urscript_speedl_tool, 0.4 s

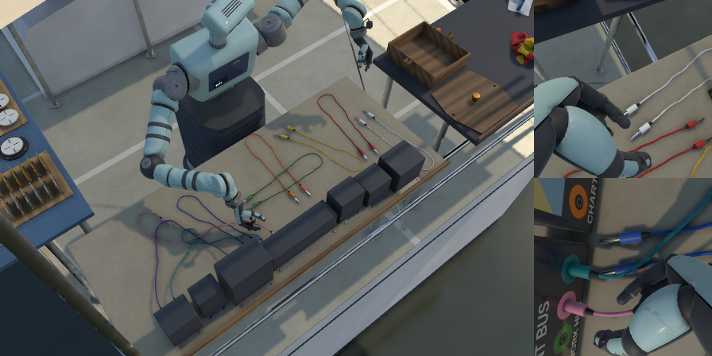R -73 1563 814, 92 34 -19, -38 88 -29, 20, tips 13 18 105, 13 63 105, 5 37 63. L 326 1407 1404, -19 50 -85, -65 -71 -27, 18, tips 13 -18 104, 13 -61 105, 5 -36 62. Base. Camera 1628, -3 84 54, 100 3 0

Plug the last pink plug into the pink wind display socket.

speedl(in_tool([0.000, -0.054, -0.073, 0.00, 0.00, 0.00]), a=5) # right
rq_move(195) # right
set_thumb([0.000, 0.000, 0.000]) # right
set_index([0.000, 0.000, 0.000]) # right
set_middle([0.000, 0.000, 0.000]) # right
speedl(in_tool([0.000, 0.001, 0.000, 0.00, 0.00, 0.00]), a=5) # left
rq_move(199) # left
set_thumb([0.000, 0.000, 0.000]) # left
set_index([0.000, 0.000, 0.000]) # left
set_middle([0.000, 0.000, 0.000]) # left
set_base([0.000, 0.000, 0.000])
